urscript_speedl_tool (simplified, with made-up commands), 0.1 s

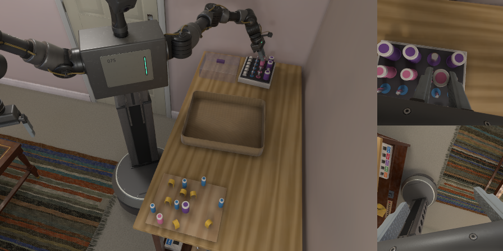R -589 722 578, 0 100 0, -96 0 -29, 110. L 484 1031 1481, 45 86 -22, -43 0 -90, 25. Base. Camera 1194, 0 75 66, 100 -1 0

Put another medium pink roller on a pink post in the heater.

right: speedl(in_tool([0.000, 0.000, 0.000, 0.00, 0.00, 0.00]), a=5)
right: rq_move(0)
left: speedl(in_tool([-0.013, -0.026, 0.005, 0.04, -0.03, -0.02]), a=5)
left: rq_move(211)
set_base([0.000, 0.000, 0.00])
